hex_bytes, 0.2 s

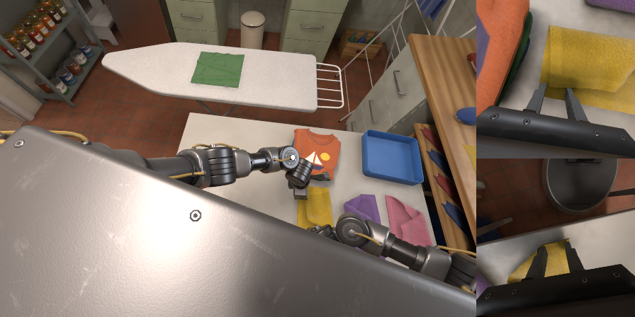R 246 824 53, 0 100 5, -99 -1 15, 33. L 264 822 247, 31 95 -4, -15 0 -99, 37. Base. Camera 1620, 0 90 44, 100 0 0

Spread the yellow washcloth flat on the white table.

7FF801803800800800B4A7FD803804800800800B0D800800800
